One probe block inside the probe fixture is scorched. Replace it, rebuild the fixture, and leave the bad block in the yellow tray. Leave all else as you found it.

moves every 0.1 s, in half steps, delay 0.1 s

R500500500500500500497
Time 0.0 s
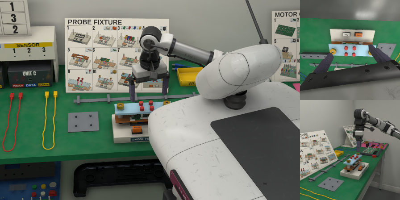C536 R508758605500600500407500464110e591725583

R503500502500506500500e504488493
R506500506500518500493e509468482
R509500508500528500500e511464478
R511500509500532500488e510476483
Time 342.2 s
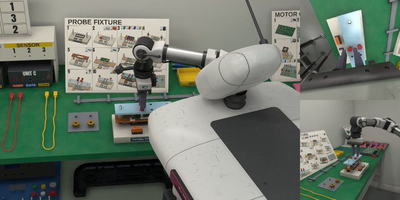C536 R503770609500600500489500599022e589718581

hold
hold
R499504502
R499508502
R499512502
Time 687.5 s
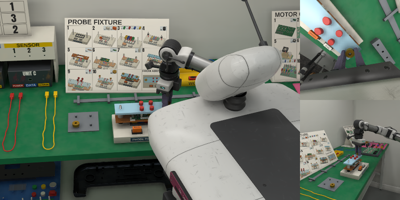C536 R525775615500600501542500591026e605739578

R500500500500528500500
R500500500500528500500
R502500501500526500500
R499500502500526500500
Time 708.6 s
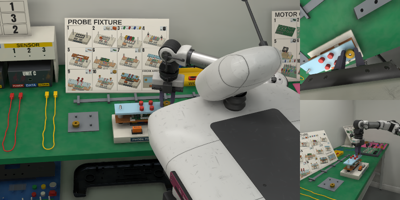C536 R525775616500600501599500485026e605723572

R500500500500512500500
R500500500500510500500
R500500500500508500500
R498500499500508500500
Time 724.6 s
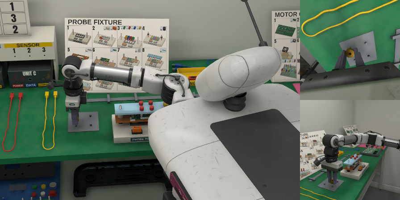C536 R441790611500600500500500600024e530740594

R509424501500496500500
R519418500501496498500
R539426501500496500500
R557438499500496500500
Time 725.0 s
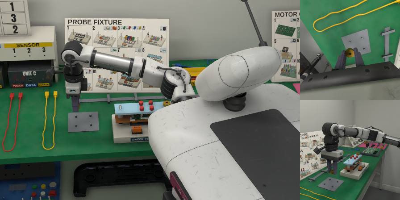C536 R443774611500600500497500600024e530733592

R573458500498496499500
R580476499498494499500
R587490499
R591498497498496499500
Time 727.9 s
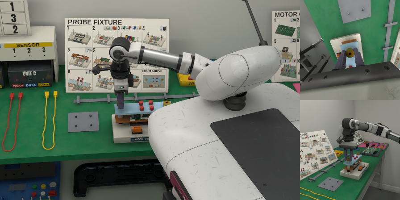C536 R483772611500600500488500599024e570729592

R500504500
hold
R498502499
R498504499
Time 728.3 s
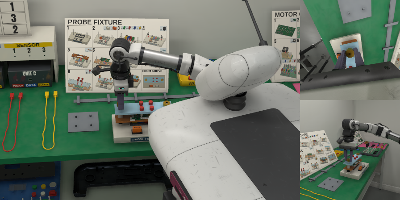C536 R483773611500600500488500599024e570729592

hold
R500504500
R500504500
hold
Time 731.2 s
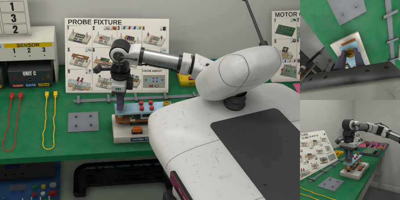C536 R483773611500600500512500599024e570728591

R500502500500532500500
R500502500500530500500
R500502500500530500500
R500502500500532500500
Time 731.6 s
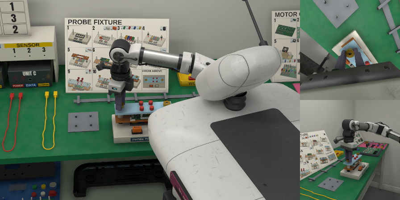C536 R483773611500600500535500594024e570727591

R500502500500532500500
R500502500500532500500
R500502500500530500500
R500502500500530500500
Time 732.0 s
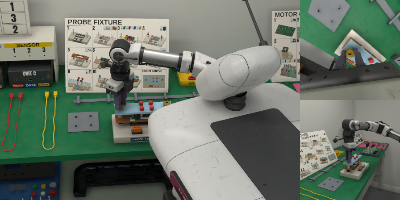C536 R483773611500600500556500583024e570725590

R500502500500532500500
R500502500500532500500
R500502500500532500500
R500502500500524500500
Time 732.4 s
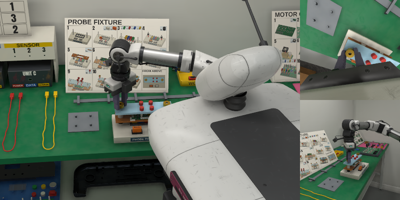C536 R483773611499600500573501568024e571723589

hold
hold
R500502500500506500500
R500502500500530500500
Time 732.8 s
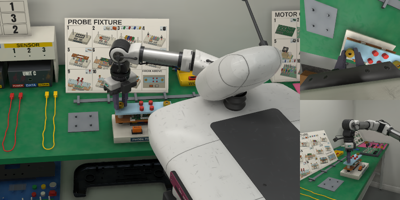C536 R483773611499600500580501560024e571722589

R500502500500554500500
R500502500500566500500
R500502500500568500500
R500502500500568500500
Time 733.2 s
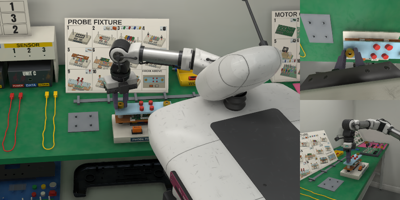C536 R483773611499600500595501530024e571719588

R500502500500568500500
R500502500500568500500
R500502500500568500500
R500502500500570500500
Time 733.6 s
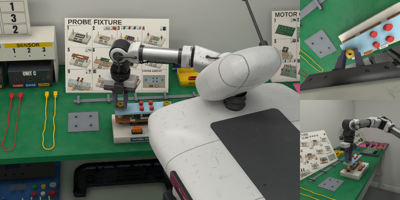C536 R483774611499600500598501480024e570714586

R500502500500570500500
R500502500500568500500
R500502500500568500500
R498502499500568500500
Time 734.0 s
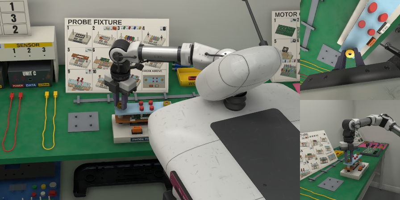C536 R483774611500600501575501434024e569709583

R498502499498568499500
R500502500498564499500
R500502500500540500500
R500502500500514500500
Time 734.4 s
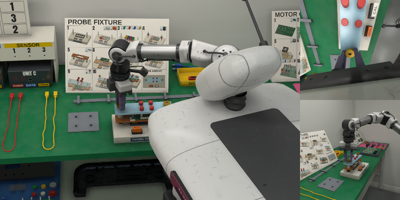C536 R483774611500600500534500406024e567704581

hold
hold
R500500500500500500514
hold
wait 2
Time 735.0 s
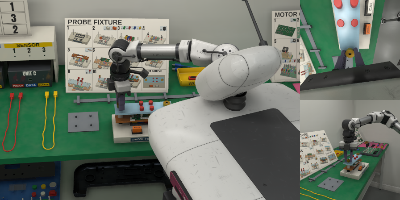C536 R483774611500600500528500404024e567703580

hold
hold
hold
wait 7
R500500500500486500500
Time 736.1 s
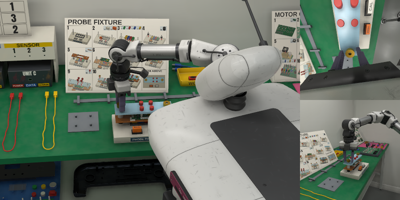C536 R483774611500600500528500404038e567703580

R500500500500462500500
R500500500500444500500
R500500500500438500500
R500500500500438500500
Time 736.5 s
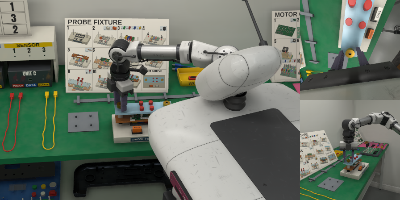C536 R483773611500600500555500417038e568706582

R500500500500438500500
R500500500500438500500
R500502500500438500500
R500500500500438500500
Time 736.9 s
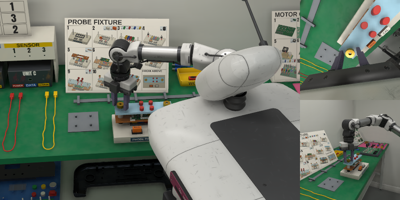C536 R483774611500600500587500450038e569710584

R500500500500438500500
R500500500500438500500
R500500500500438500500
R500500500500438500500
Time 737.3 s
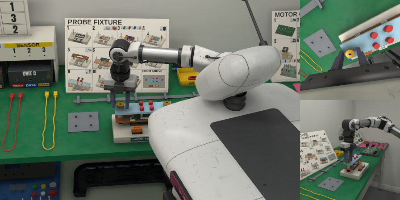C536 R483774611500600500600500495038e570715586

R500500500500436500500
R498500499500436500500
R500502500500438500500
R500500500500438500500
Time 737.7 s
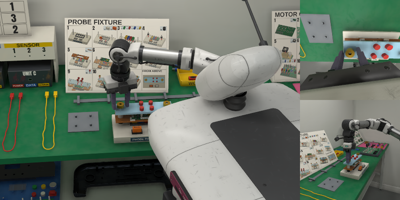C536 R483774611500600500591500541038e570719588

R500500500500438500500
R500500500500438500500
R500500500500438500500
R503500499500438500500
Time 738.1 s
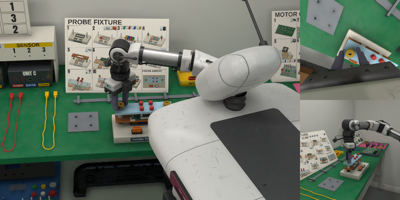C536 R483774611500600500563500577038e570723589

R502500501500438500500
R500500500500438500500
R498500499500438500500
R500500500500438500500
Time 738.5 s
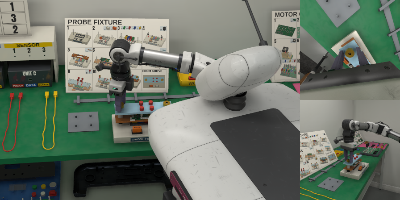C536 R483773611500600500522500598038e570726591

R500502500500438500500
R500502500500438500500
R500500500500452500500
R499500502500476500500
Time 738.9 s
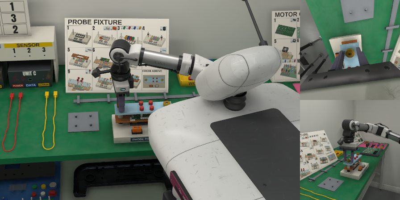C536 R483774611500600500477500597038e570729592

hold
R500500500
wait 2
R498500499
hold
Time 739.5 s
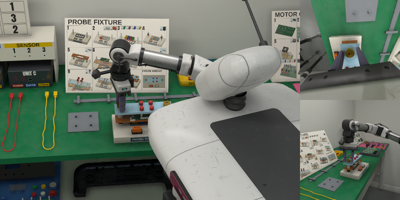C536 R483774611500600500471500596038e570730592

hold
hold
R500500500500500500497
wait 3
R500500500500500500497
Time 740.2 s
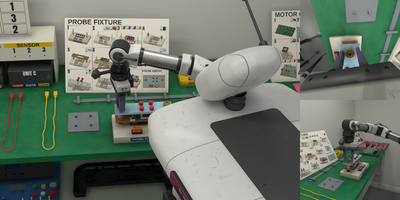C536 R483774611500600500471500596035e570730592

hold
R500500500500500500497
hold
R500500500500500500497
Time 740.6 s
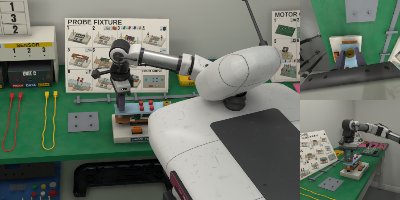C536 R483774611500600500471500596030e570730592

hold
R500500500500500500497
hold
R500500500500500500497
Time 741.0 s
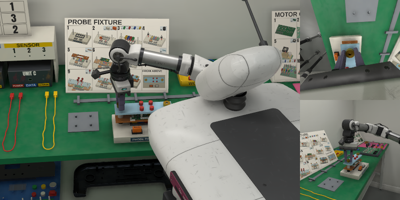C536 R483774611500600500472500596024e570730592

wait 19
R500500500500518500500
R500500500500550500500
R500500500500572500500
R502500501500580500500
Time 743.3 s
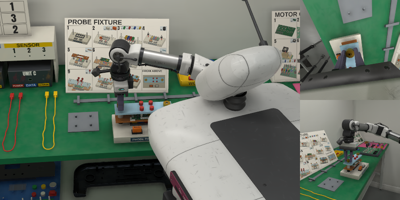C536 R483774611500600500495500600024e570729592

R502500501500582500500
R500500500500582500500
R500500500500580500500
R500500500500580500500
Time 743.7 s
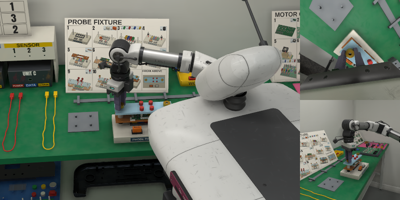C536 R483774611500600500553500585024e570724590

R502500501500580500500
R502500501500580500500
R500500500501580498500
R500500500500580500500
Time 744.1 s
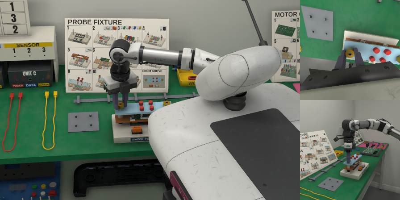C536 R483774611499600500591501541024e571719588

R500500500500580500500
R500500500500580500500
R500500500500580500500
R500500500500582500500
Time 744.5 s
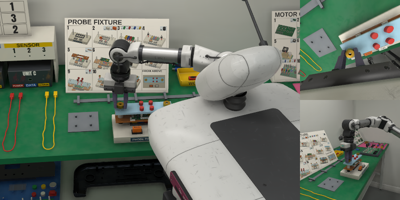C536 R483774611499600500598501483024e570714586

R500500500500582500500
R500500500500580500500
R500500500500580500500
R500500500500580500500
